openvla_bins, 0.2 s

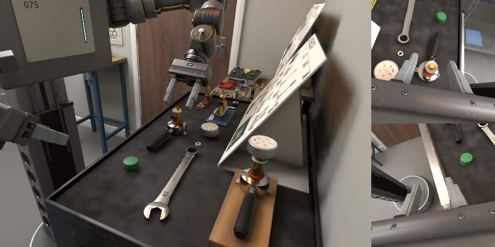R -255 21 449, 34 30 89, 87 26 -42, 46. L -20 -59 646, -36 89 -29, -90 -24 36, 56. Camera 337, 4 -89 -46

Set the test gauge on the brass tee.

128 128 128 128 128 128 107 136 124 123 156 99 129 149
